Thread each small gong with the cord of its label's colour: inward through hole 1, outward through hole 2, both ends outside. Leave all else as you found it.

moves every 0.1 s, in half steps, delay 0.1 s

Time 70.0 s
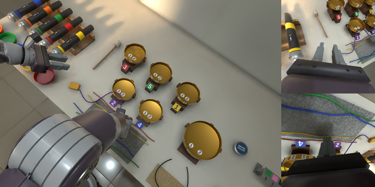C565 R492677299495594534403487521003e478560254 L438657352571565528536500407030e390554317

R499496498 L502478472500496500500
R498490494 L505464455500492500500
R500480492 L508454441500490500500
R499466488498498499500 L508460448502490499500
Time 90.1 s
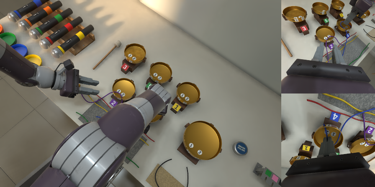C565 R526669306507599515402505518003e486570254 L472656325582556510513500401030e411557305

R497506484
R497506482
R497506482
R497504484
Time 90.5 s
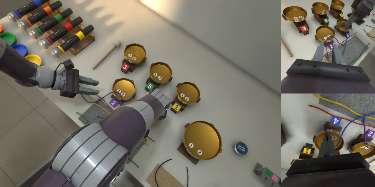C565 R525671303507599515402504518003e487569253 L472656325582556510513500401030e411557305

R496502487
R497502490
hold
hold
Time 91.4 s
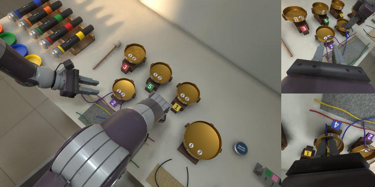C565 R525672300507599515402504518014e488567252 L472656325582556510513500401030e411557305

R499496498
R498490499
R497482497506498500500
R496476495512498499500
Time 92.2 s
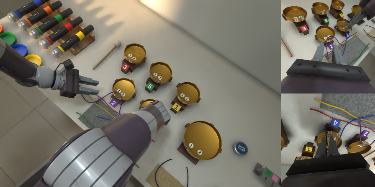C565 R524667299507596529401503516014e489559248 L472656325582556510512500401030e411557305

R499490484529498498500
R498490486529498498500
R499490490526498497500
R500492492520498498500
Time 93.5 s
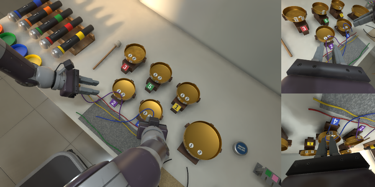C565 R524665294509582557401500516014e492557239 L472656325582556510513500401030e411557305

R486522475500518500500
R487524477500518500500
R489524484500514500500
R496522495499508498500
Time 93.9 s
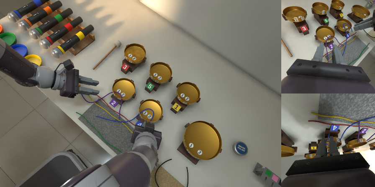C565 R522670290516582556404500528014e490559238 L472656325582556510513500401030e411557305

R499520504
R500518508500502500500
R502514508
R501510504
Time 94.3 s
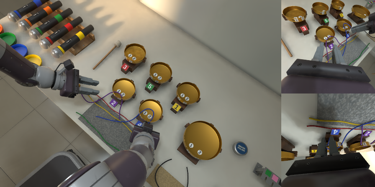C565 R522674291518582555405500531014e489564239 L472656325582556510513500401030e411557305

R501506502
hold
hold
R498498499500500500487
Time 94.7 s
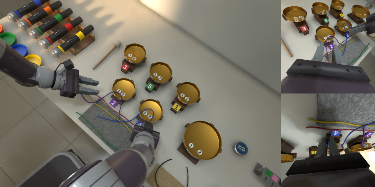C565 R522676292518582555405500531014e489566239 L472656325582556510513500401030e411557305

hold
hold
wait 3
R498498494
R497498490
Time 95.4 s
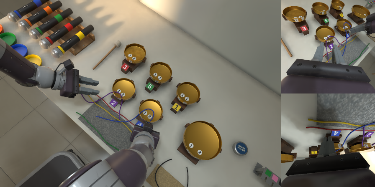C565 R522676292518582555405500531002e489566239 L472656325582556510513500401030e411557305

R496500480498500501500
R493502469496500501500
R493502460492500502500
R493502456490500503500
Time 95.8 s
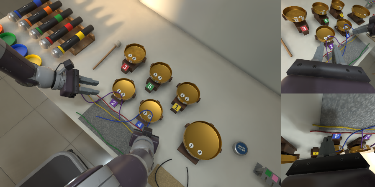C565 R521676287517583553405500531002e490565237 L472656325582556510512500401030e411557305

R492506452487500504500
R491506455487500504500
R492502465490500503500
R495500476492500502500
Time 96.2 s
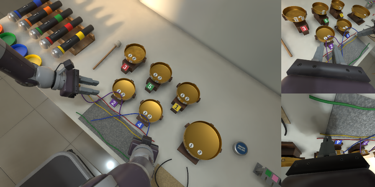C565 R520677277515588546405500531002e491562235 L472656325582556510512500401030e411557305

R497500488
hold
hold
hold
R498498499500500500511 L507490504
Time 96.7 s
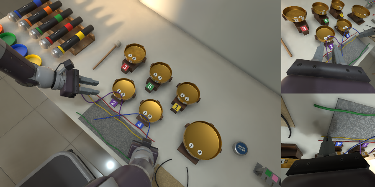C565 R520678275514589543405500531002e491561234 L472656325582556510513500401030e411557305

L522480510500498500500
R499490496 L539464520500496500500
R498480492 L552452527500494500500
R495464491498496499500 L559446531502494499500
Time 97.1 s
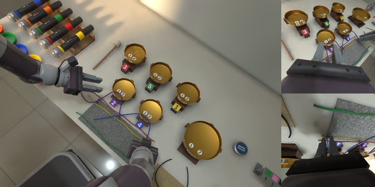C565 R519677275514589543405500531013e491561234 L477652327582556511514499401030e413555304

R490450493493490498500 L561444532502494499500
R484440501484478494500 L561444532500494500500
R478438509475468493500 L559444531500494500500
R480450510475468493500 L545458524
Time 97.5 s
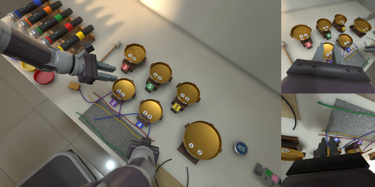C565 R518667274513591539403504522013e489550234 L491640334582556515518500402030e416549301

R484464509480474495500 L532470518502498499500
R486470508482476497500 L525474514502498499500
R485472506484476496500 L522474512500498500500
R483470507484476496500 L524474512500496500500
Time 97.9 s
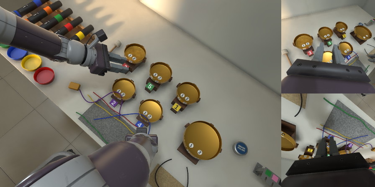C565 R515658277509596526400510500013e486540239 L500633339581556517520500402030e419547300

R479456513476464497500 L537466518502496499500
R477442515465452496500 L549456525502496499500
R478442517464444490500 L542460523500496500500
R477452521467440487500 L527472515500496500500
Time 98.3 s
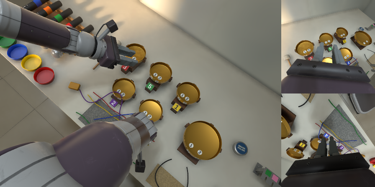C565 R510647280507599508406510466013e477534243 L509625344581556520523501403030e422546301

R476464526470440482500 L512484507
R478470525471440479500
R478474525471440479500
R478476525472444481500
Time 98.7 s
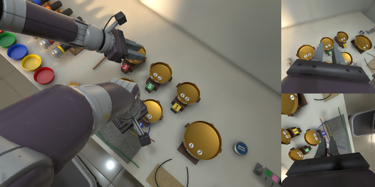C565 R506640284518598493428509431013e470533247 L512623346580556521525500403030e423546301

R483480520475458486500
R489486512483472491500
R495492506492486494500
hold
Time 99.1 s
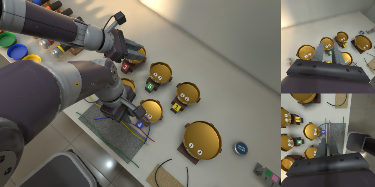C565 R503636289532593484455501410013e463535252 L512623346580556521525500403030e423546301

R499498496500500500500
hold
R499500498
R499506498e502512501 L499504498e502508501
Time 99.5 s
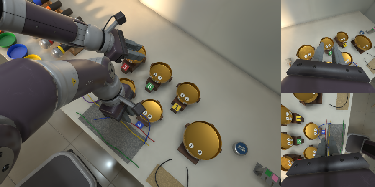C565 R503636289533593484457500410013e463535252 L512622346580556521525500403030e423546301

R499518498e502524501 L499518498e502522501
R499532498e501536502 L499534496e501538502
R499544498e501546504 L499544498e502546501
R499550498e502550506 L498550499e503552503
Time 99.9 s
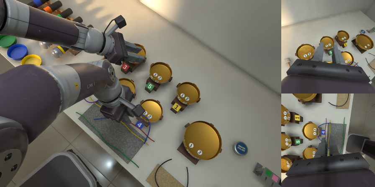C565 R503642289533593484457500410013e463542252 L512628346580556521525500403030e423552301

R498546499e501546504 L498544499e501548502
R498538499e501542502 L497536497e501542502
R499538498e501544502 L499538496e502542501
R499538498e502544499 L499538496e502544501
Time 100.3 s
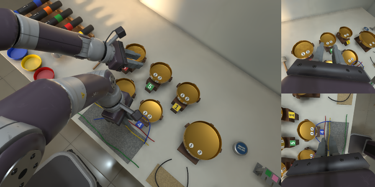C565 R503652289533593484457500410013e463551253 L512638346580556521525500403030e423562301

R499542498e501546502 L499542498e501546502
R499540498e501544502 L498540499e501544502
R499540498e501544502 L498538499e501542502
R498532499e499540498 L499532498e500538500
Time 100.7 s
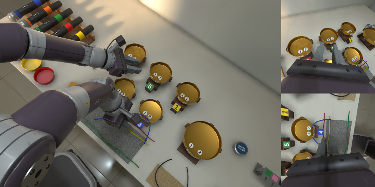C565 R503661289533593484457500410013e463560253 L512647346580556521525500403030e423571301

R498520499e499530496 L499520498e500528500
hold
hold
hold
